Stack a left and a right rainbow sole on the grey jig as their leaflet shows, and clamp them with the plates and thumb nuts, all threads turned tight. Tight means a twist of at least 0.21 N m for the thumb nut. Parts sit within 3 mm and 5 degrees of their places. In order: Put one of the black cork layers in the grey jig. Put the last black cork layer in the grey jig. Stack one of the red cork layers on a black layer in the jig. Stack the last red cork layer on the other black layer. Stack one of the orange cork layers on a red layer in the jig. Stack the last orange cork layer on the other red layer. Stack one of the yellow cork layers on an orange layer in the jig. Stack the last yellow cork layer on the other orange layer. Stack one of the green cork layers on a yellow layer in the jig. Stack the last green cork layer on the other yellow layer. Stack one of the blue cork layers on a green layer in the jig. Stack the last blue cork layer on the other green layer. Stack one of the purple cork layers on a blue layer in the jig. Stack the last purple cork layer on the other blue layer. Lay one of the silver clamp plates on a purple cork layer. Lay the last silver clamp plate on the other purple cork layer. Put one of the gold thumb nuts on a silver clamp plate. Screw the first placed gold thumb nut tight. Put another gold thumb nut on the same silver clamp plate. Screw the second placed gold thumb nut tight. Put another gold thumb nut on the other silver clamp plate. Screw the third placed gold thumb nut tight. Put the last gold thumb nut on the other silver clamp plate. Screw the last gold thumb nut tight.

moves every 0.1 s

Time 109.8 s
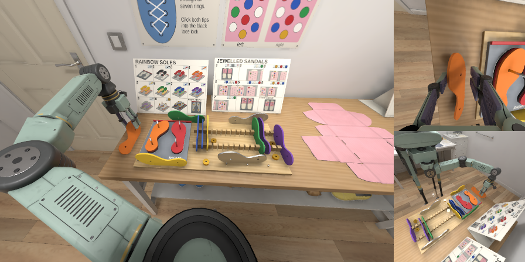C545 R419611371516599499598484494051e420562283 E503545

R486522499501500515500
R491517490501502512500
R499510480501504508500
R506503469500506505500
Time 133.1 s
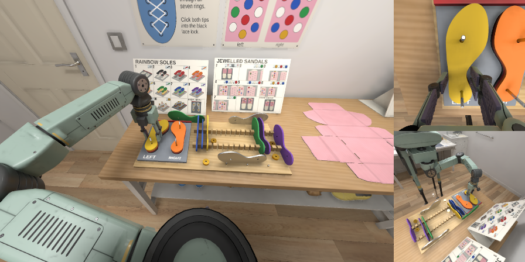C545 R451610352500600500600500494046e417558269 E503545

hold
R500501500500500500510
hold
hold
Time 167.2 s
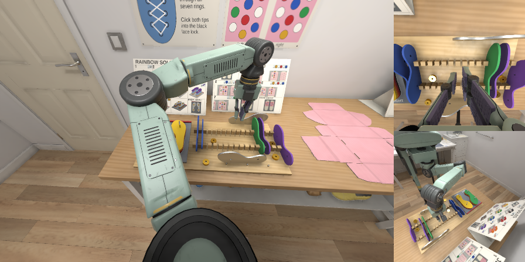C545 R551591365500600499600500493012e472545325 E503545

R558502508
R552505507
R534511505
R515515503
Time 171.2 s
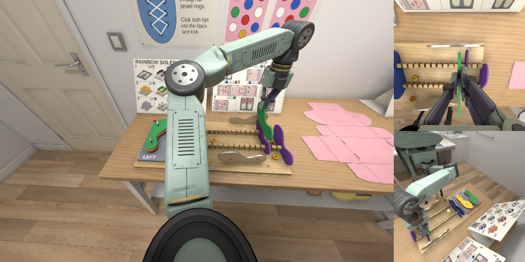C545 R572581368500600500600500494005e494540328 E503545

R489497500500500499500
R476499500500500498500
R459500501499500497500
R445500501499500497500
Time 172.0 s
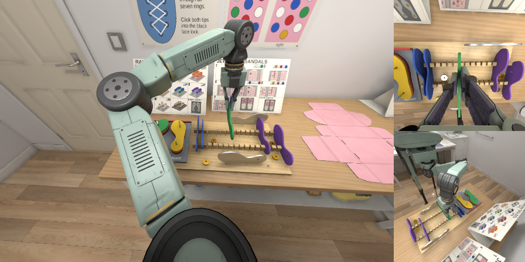C545 R532581369508600500600492494005e460543318 E503545

R433500501499500498500
R435501501499500498500
R434501501499500497500
R434500501499500497500
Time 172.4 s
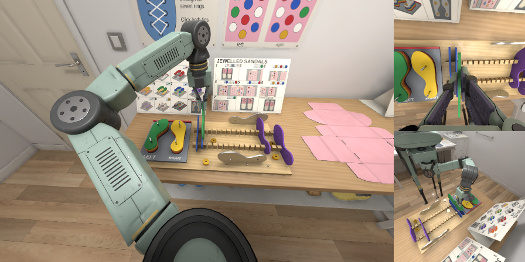C545 R503581369513599499599487494005e442548307 E503545

R434500501500500497500
R435500501500500498500
R434500501499500498500e480499472
R434500501499500497500e483498473
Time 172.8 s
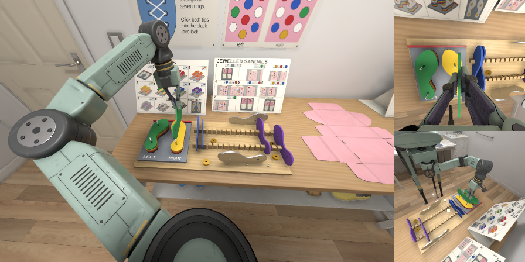C545 R476581370517599499598483494005e430552295 E503545

R433500501500500497500
R433501501500500497500e489501481
R435500502500500497500e494494485
R435500501500499498500
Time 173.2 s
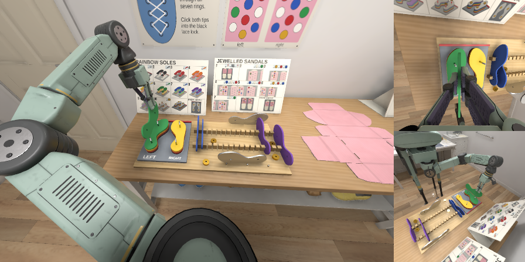C545 R447581370523597499597477494005e426551287 E503545

R435501501500499498500
R437506502500500498500
R452522502500500498500e499507502
R469539501e495510497
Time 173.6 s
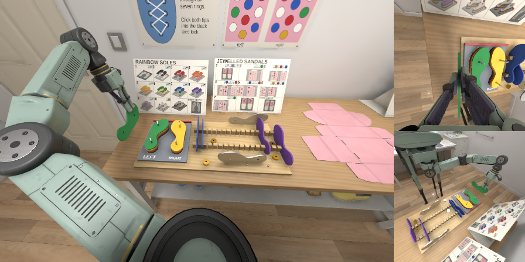C545 R424587371527596499596473495005e425553287 E503545

R486549501e491517492
R496550500
R501541500
R501528500500500500530
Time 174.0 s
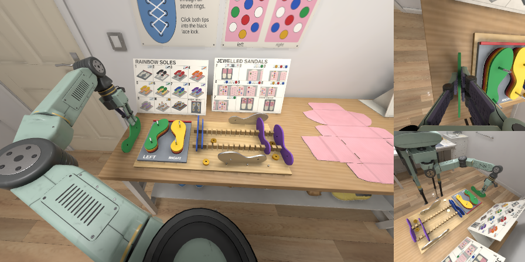C545 R422606371526597499596474495005e421561284 E503545

R500513501
R500504500
hold
hold
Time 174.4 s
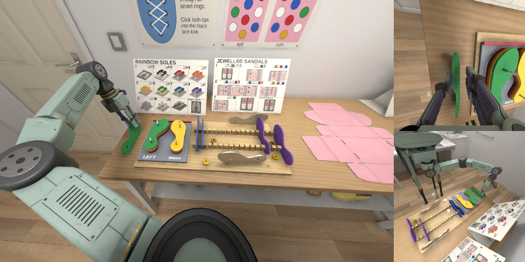C545 R422608371526597498596474495032e421563284 E503545

hold
R500501500500500501528
R495507501500500505500
R490514501501500509500
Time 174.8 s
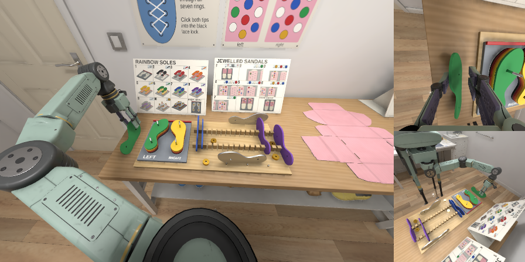C545 R420610371521598499598479495043e421563283 E503545

R487520501501500513500
R486522499501501515500
R491518490501502513500
R499510479501504509500
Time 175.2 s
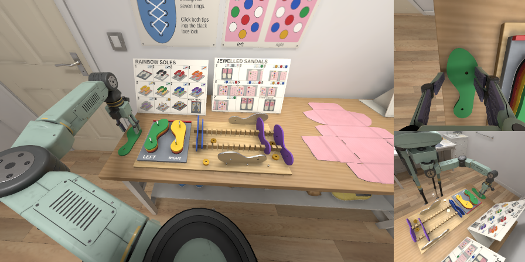C545 R416618368503600500600497493064e419562280 E503545

R506502468500506505500
R511498464500507501500
R511497468500506499500
R508498477500504499500
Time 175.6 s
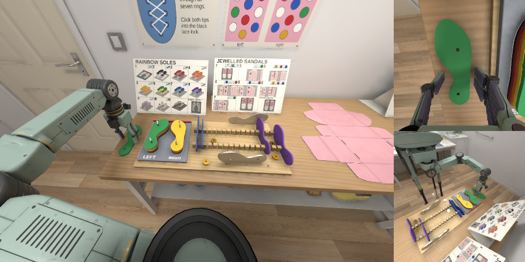C545 R420617355500600501599500484064e415560266 E503545

R504498488499502499500
hold
R500500500
hold
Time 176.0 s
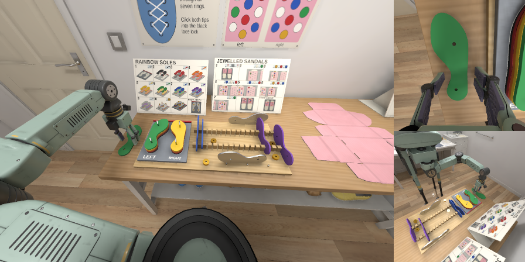C545 R421617353500600500598500483064e415560263 E503545

hold
hold
R499504499500499500500
R498509499500498500500
R498510499500498500500
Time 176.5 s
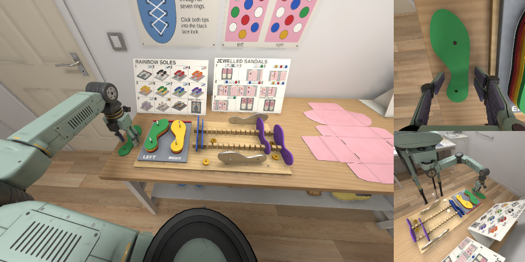C545 R420620353500600500599499484064e415561263 E503545

R499508500
R500505500
hold
hold
R500500500500500500460
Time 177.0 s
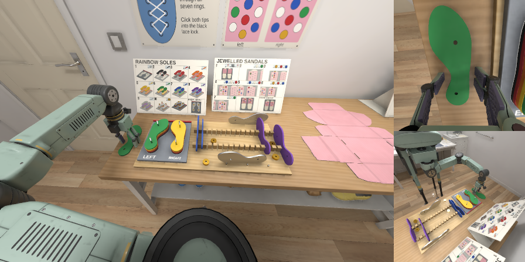C545 R420621353500600500599500485064e414562263 E503545

R500500500500500500460
R500500500500500500460
R500500500500500500460
R501501500500500500460
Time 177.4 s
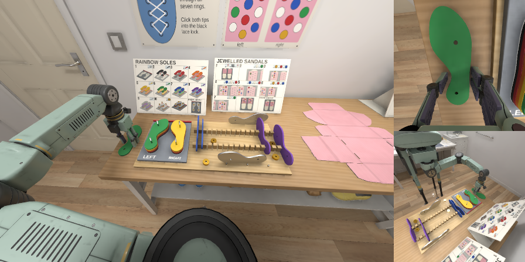C545 R420621353500600500599500485045e414562263 E503545

R500501500500500500460
R500501500500500500490
R500501500500500500490
R500501500500500500490
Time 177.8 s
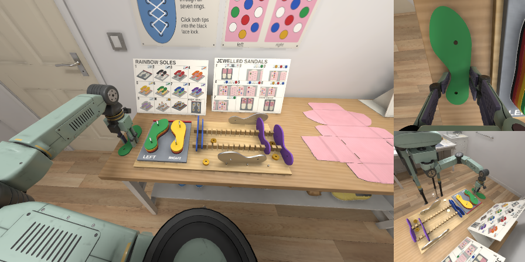C545 R420621353500600500599500485042e414562262 E503545

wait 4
R500492500
R500479500
R500462501
R502451500
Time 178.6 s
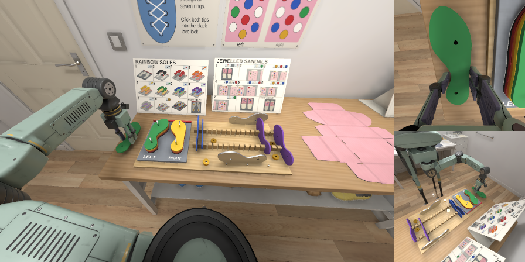C545 R420613353500600500599500485042e415558263 E503545

R514450500500499500500
R528458499
R545475499499498500500
R556491499499497500500
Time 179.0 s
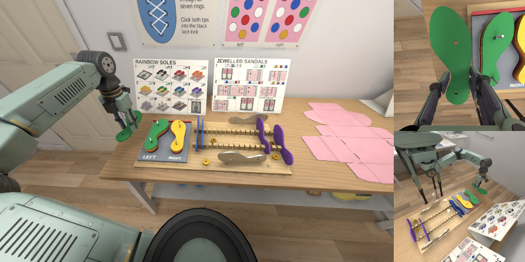C545 R431595352500600500599500487042e419548264 E503545

R561499499
R562500498500498499500
R563501498500497499500
R562501499500497499500e505504524
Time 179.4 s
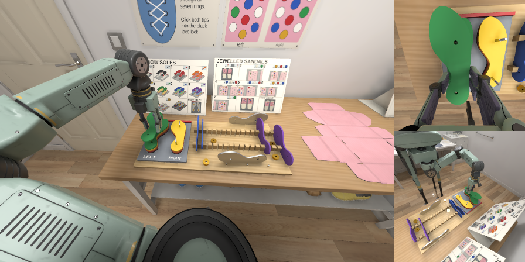C545 R457595352499600500600501491042e422543269 E503545

R559500499500497499500e505508528
R551501499500497499500
R537505499
R521509499
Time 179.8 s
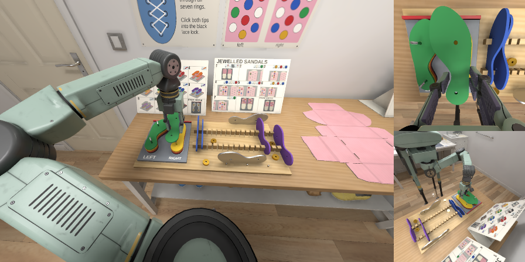C545 R479596351499600500600501494042e425544280 E503545

R507508500
hold
hold
hold
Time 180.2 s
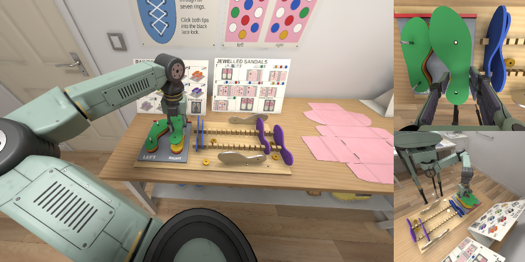C545 R481598351500600500600500494042e425545280 E503545

hold
R500504500500499500500
R500508501
R500511501500499500500
R501512500
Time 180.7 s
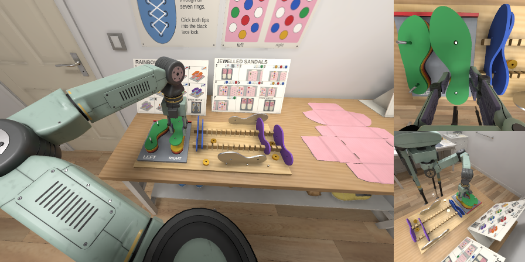C545 R481601351500600500600500496042e425546281 E503545

R500511500
R500510500
hold
hold
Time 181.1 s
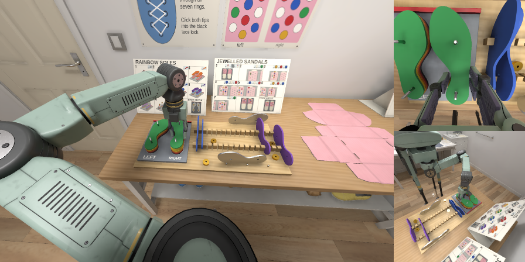C545 R481605351500600500600500496042e424548281 E503545

R500500500
hold
R500501500
R500504500
R500509500
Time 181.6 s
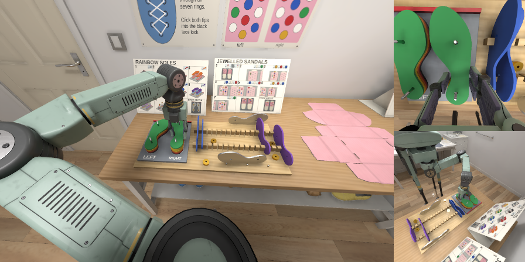C545 R481606351500600500600500496042e424548281 E503545

R500510500
R500508500
R500505500
hold
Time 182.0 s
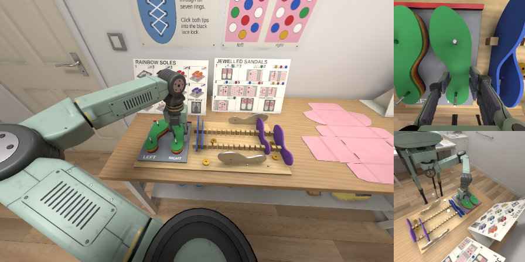C545 R481609351500600500600500496042e424550281 E503545

hold
R500502500500500500510
hold
hold
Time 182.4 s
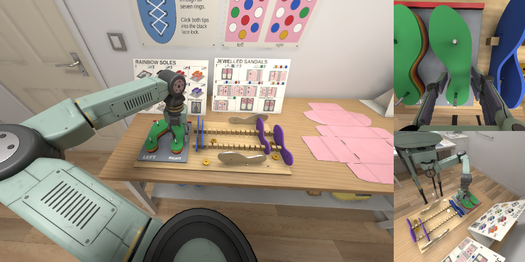C545 R481610351500600500600500496053e424550281 E503545

hold
hold
hold
R500489500
R501476500500500500460
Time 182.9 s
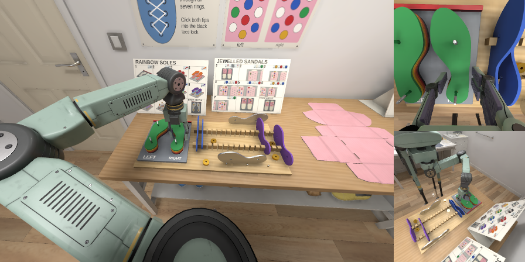C545 R481606351500600500600500496053e424549281 E503545

R504462504
R510456511e513485512
R525468525e519500535
R539486538500501500500e527506551
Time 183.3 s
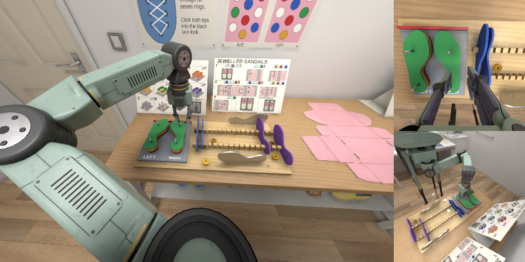C545 R488591359500600500600500496030e429544288 E503545

R544500542
R540505537
R527511525
R512516512
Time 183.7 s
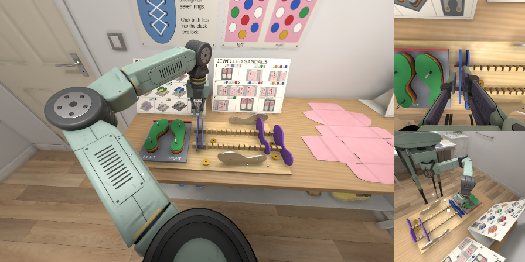C545 R502595372500600499600500495013e441546305 E503545

R503512504
hold
hold
hold
hold
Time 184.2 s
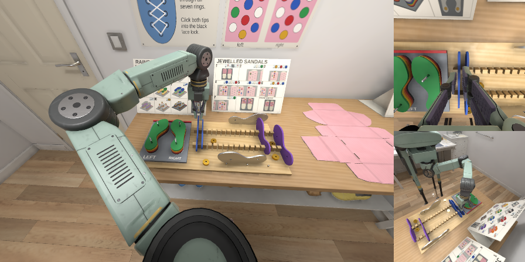C545 R503597372500600500600500495013e442547306 E503545

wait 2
R499504500
R499508500
R499512500
R500514500
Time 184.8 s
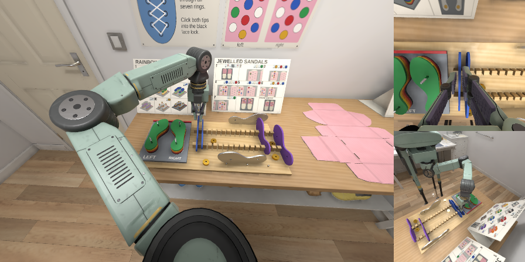C545 R502600372500600500600500495013e441548306 E503545

R501513500
R501511500
R500506500
hold
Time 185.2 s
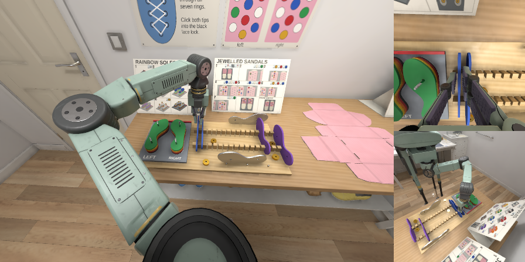C545 R502604372500600500600500495012e440550307 E503545

hold
R500500500500501500487
hold
hold
